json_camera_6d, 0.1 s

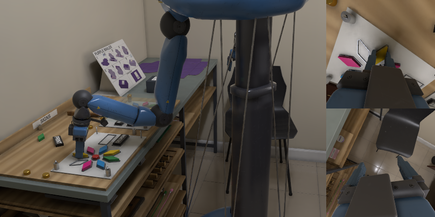R 426 -246 2201, 5 64 77, 93 -30 19, 94. L -329 175 1518, -12 94 33, -7 -34 94, 27. Base. Camera 1533, -5 -94 -35
{"right": {"position": [0.426, -0.246, 2.201], "rotation": [-0.357, -0.709, 0.609, 0.933, -0.303, 0.194], "gripper": 0.094}, "left": {"position": [-0.329, 0.175, 1.518], "rotation": [-0.990, -0.088, -0.108, -0.072, -0.342, 0.937], "gripper": 0.027}, "base": [0.000, 0.000, 0.000]}

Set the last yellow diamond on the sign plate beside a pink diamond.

{"right": {"position": [0.425, -0.246, 2.201], "rotation": [-0.357, -0.708, 0.609, 0.933, -0.304, 0.194], "gripper": 0.094}, "left": {"position": [-0.328, 0.178, 1.519], "rotation": [-0.990, -0.087, -0.108, -0.072, -0.342, 0.937], "gripper": 0.037}, "base": [0.000, 0.000, 0.000]}
